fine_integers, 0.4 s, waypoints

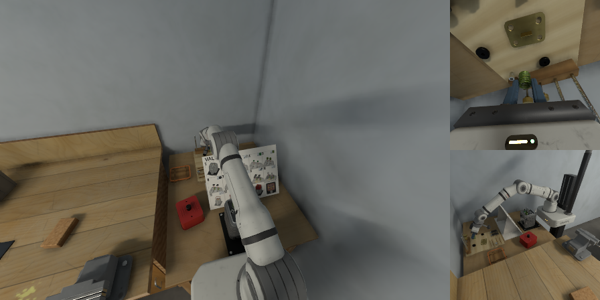R 871 51 82, 45 -13 -88, 29 96 1, 26. Base. Camera 8 132 785, 75 -16 -64, -21 -98 0
87088,5079,8206,3969,26240,-919,2625,0,0,0

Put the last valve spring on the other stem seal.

79558,3628,22114,8197,25946,-211,31,0,0,0
